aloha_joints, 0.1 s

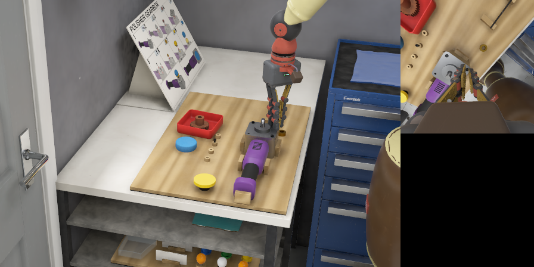R joints 15 2 35 108 0 35 40, 466 -113 95, 0 0 -100, -82 -58 0, 7. Torso joints 258. Base. Camera 385 1549 943, 15 -87 -48, -98 -19 2
[0.257, 0.030, 0.613, 1.880, 0.006, 0.617, 0.691, 0.05, 0.258, 0.000, 0.000, 0.000]

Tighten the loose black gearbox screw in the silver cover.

[0.257, 0.032, 0.613, 1.879, 0.007, 0.618, 0.693, 0.00, 0.258, 0.000, 0.000, 0.000]
